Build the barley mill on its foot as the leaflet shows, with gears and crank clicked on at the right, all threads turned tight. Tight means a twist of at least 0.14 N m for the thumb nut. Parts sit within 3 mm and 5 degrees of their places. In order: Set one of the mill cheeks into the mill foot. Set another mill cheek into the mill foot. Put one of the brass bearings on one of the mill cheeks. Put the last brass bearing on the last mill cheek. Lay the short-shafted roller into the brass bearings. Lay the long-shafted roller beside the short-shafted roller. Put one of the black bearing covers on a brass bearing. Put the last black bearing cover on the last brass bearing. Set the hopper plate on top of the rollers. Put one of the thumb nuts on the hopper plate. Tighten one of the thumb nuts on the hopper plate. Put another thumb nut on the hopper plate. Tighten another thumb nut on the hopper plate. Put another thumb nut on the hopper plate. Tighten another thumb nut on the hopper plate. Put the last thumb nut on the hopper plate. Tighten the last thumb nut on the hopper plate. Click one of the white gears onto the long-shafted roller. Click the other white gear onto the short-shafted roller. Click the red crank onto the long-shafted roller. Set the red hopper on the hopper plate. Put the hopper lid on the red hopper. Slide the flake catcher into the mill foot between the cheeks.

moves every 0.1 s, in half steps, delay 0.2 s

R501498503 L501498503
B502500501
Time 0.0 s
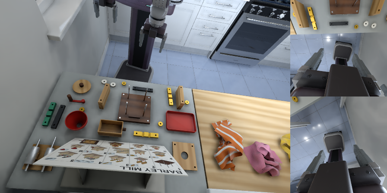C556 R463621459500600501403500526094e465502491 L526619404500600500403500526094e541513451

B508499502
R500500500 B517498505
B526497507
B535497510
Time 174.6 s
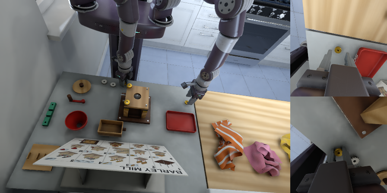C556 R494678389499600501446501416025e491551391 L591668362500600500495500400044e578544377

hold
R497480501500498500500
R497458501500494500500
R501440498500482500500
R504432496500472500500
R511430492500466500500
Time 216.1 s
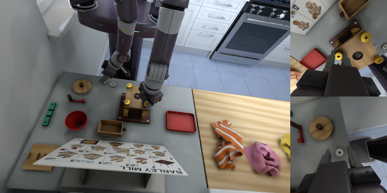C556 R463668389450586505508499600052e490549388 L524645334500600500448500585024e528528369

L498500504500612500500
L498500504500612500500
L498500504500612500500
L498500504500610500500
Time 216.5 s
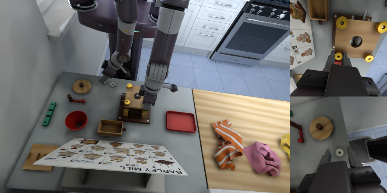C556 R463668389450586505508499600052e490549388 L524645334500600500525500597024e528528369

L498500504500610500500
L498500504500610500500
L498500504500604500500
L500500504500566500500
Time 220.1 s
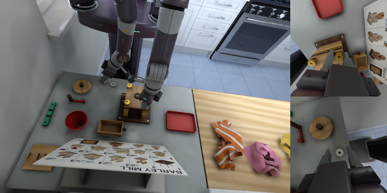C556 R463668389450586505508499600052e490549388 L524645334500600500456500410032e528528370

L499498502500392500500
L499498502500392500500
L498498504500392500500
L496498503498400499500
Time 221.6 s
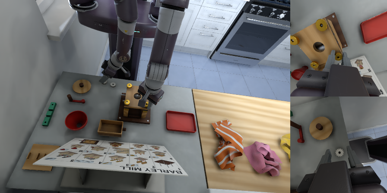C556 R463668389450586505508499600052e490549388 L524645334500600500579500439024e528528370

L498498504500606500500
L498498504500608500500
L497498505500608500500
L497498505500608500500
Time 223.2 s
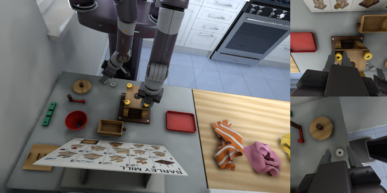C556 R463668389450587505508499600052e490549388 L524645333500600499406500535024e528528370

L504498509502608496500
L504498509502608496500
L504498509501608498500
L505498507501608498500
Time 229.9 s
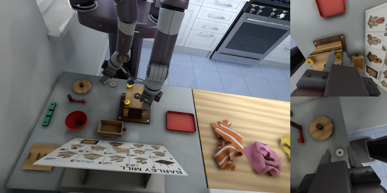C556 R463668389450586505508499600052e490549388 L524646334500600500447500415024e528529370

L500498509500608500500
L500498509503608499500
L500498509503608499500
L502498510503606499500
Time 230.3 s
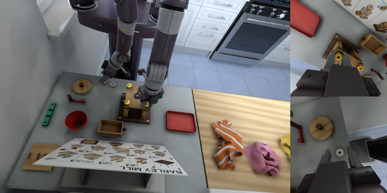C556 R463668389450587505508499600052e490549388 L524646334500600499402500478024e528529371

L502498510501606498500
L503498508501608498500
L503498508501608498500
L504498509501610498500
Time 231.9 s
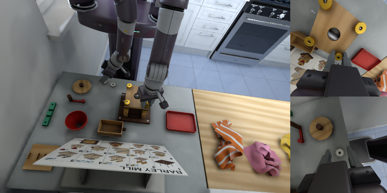C556 R463668389450587505508499600052e490549388 L524646334500600500597500524024e528529371

hold
L503498504501498498510
L503498504501498498509
hold
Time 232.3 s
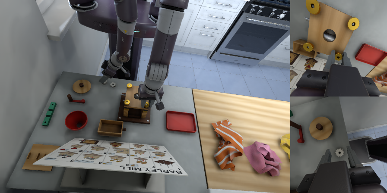C556 R463668389450587505508499600052e490549388 L524646334500600500599500512024e528529371

hold
L497498501500492500500
L497498501498456499500
L499496502498418499500
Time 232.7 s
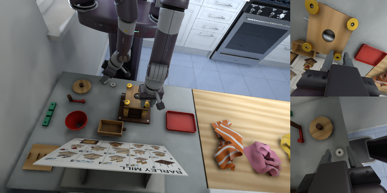C556 R463668389450586505508499600052e490549388 L525646335500600500599500513033e528529371

L499496502500396500500
L499498502500394500500
L497500501500392500500
L497498501500392500500
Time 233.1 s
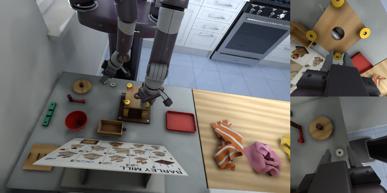C556 R463668389450586505508499600052e490549388 L524646335500600500581500559033e528529371

L499498502500392500500
L499498502500392500500
L499498502500392500500
L499498502500394500500
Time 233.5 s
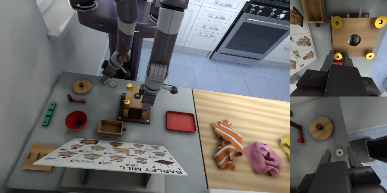C556 R463668389450586505508499600052e490549388 L524646334500600500515500599033e528529371

L499498502500394500500
L499498502500392500500
L499498502500392500500
L497498501500390500500
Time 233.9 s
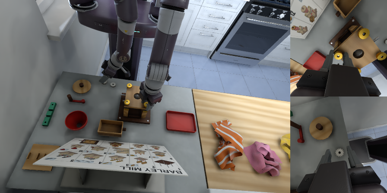C556 R463668389450586505508499600052e490549388 L524646334500600500441500581033e528529371

L497498501500392500500
L499498502500394500500
L498498504500394500500
L498498504500392500500
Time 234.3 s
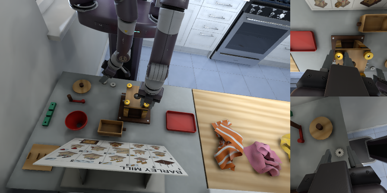C556 R463668389450586505508499600052e490549388 L524646334500600500401500515033e528529371

L499498502500392500500
L499498502500398500500
L499498502500434500500
L499498502500476500500
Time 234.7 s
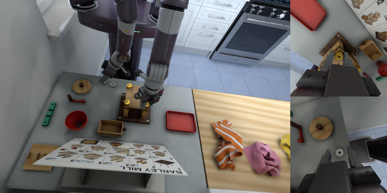C556 R463668389450586505508499600052e490549388 L524646334500600500419500442033e528529371

hold
L499498502500500500467
hold
hold
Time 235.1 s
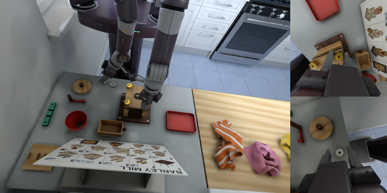C556 R463668389450586505508499600052e490549388 L524646334500600500439500420033e528529371

hold
hold
hold
L499498506501542498500
L499498506501584498500
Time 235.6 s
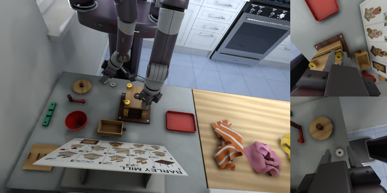C556 R463668389450587505508499600052e490549388 L524646334500600500439500420024e528529371

L499498506500604500500
L499498506500606500500
L501498507501606498500
L502498505501606498500
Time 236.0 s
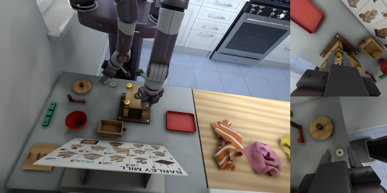C556 R463668389450586505508499600052e490549388 L524646334500600499406500465024e528529371

L502498505501606498500
L502498505501604498500
L502498505501604498500
L502498505501606498500
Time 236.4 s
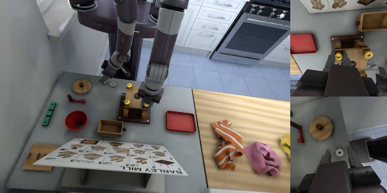C556 R463668389450587505508499600052e490549388 L524646334500600500408500539024e528529371

L502498505501608498500
L502498505500606500500
L502498505498606499500
L502498505499606497500
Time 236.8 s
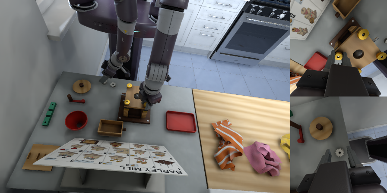C556 R463668389450587505508499600052e490549388 L524646334500600500459500591024e528529371

L500498504501608498500
L497498505500600500500
L499498506500564500500
hold
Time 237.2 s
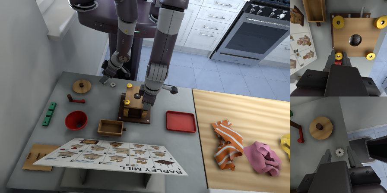C556 R463668389450586505508499600052e490549388 L524646334500600500532500595024e528529371

hold
hold
L499498506500506500510
hold
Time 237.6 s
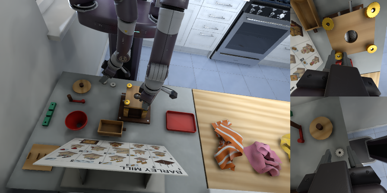C556 R463668389450586505508499600052e490549388 L524646334500600499548501588024e528529371

L499498502
hold
hold
hold
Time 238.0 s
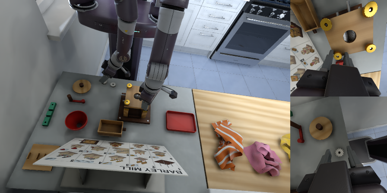C556 R463668389450586505508499600052e490549388 L524646334500600499550501586034e528529371

hold
R499498502477540502500 L498480504
R499498502455580504500 L501458507
R499498502445596506500 L509438518500504500500
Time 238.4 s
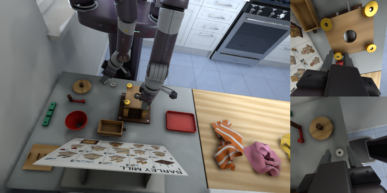C556 R463668389450586505511501599052e490549388 L524646334500600499550500586034e528529371

R499498502444598505500 L516428530502506501500
R499498502443598507500 L519430534502506501500
R499498502444598505500 L519442534501504498500
R499500502444598505500 L514458525501504498500
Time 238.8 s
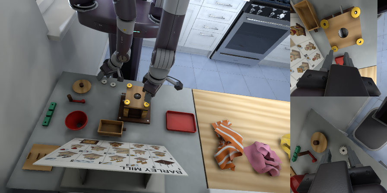C556 R463668389450587505570537562052e489549390 L527633338499600499553501585034e530520377

R497500501444600505500 L509474518
R497498501444598505500 L504488511
R500498500443598507500 L500494504
R501498503443600507500
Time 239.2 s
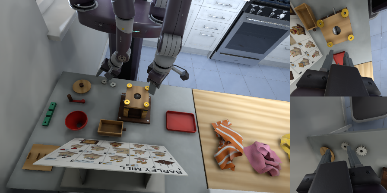C556 R463668389450587505585550484052e486549392 L529625343500600499555500584034e532512384

R498498504448594505500
R498500504471564499500
R500500504498534495500
R500500504512518490500
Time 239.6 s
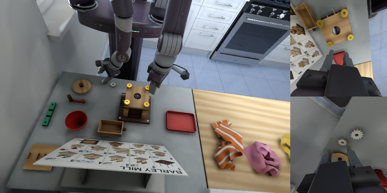C556 R463668389450587506549533419052e484550394 L529625343500600500555500584034e532512385

R499500506515516488500
R500500509518518487500
R502500510520524483500
R502498510519526480500
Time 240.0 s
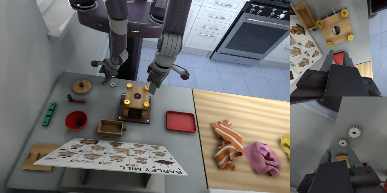C556 R463668390458589520538537415052e481549389 L529625343500600500555500584034e532512385

R501498507514526480500
R504500502500516478500
R504502497485506477500
R502500496475500478500
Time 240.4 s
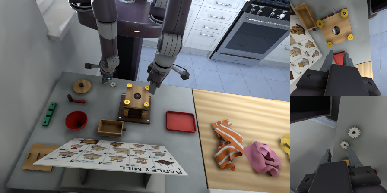C556 R464668392476590536528542414052e473548382 L529625343500600500555500584034e532512385

R503500495470496480500
R501500494467492481500
R501500494467492481500
R502500492470496480500
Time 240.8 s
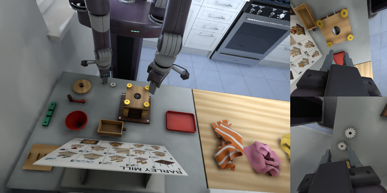C556 R465669390490598519534521408052e468543383 L529625343500600500555500584034e532512385

R501498494474500480500e470498523 Le499496493
R502498496485510477500
R504498502497518474500
R504500504506522474500
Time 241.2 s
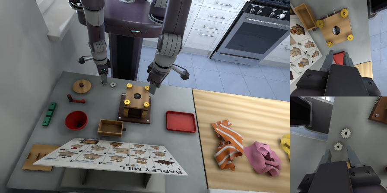C556 R465669389505600498537497407052e464542387 L529625343500600500555500584034e532511384

R504498502511524474500
R503498504511526474500
R502498505509526473500
R503496504506524474500
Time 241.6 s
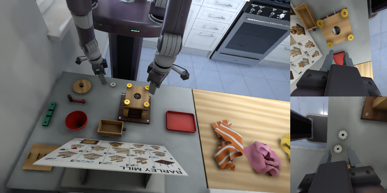C556 R466669389523597501520496402052e456543381 L529625343500600500555500584034e532511384

R504496502505522476500
R502498501504520479500
R502498501502516483500
R502498501501514485500
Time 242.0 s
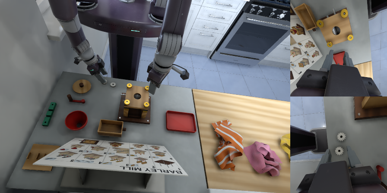C556 R467668389540592500502499400052e445547375 L529625343500600500555500584034e532511384

R502498501502512487500
R500498500500508491500
hold
hold
